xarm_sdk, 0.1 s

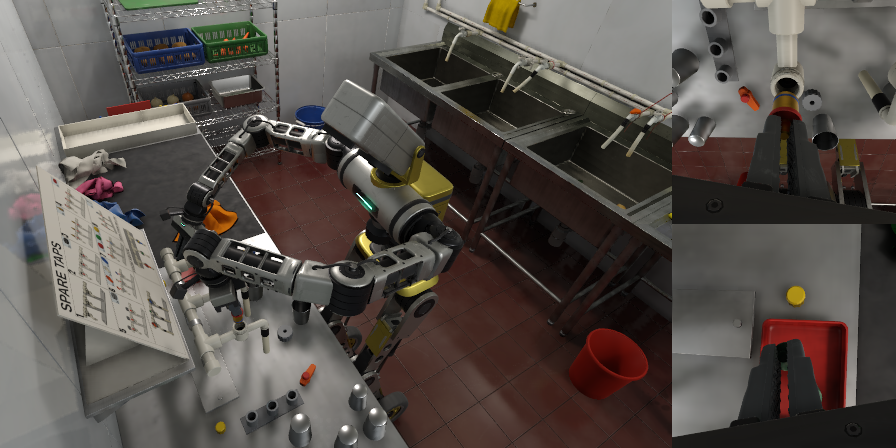R 555 -310 113, 48 13 -87, 26 -96 0, 8. L 505 81 287, -20 6 -98, -25 -97 -1, 8. Base. Camera 643 662 1095, -41 -61 -68, -86 51 7
right.set_servo_cartesian([554.9, -309.6, 113.1, -179.8, -29.8, 15.2])
right.set_gripper_position(60)
left.set_servo_cartesian([504.6, 81.1, 286.6, -179.7, 11.7, -14.4])
left.set_gripper_position(59)
base.move(0.0, 0.0, 0.0)

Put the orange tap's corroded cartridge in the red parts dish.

right.set_servo_cartesian([554.8, -309.6, 92.1, -179.8, -29.9, 15.2])
right.set_gripper_position(0)
left.set_servo_cartesian([504.2, 81.0, 286.3, -179.7, 11.8, -14.3])
left.set_gripper_position(1)
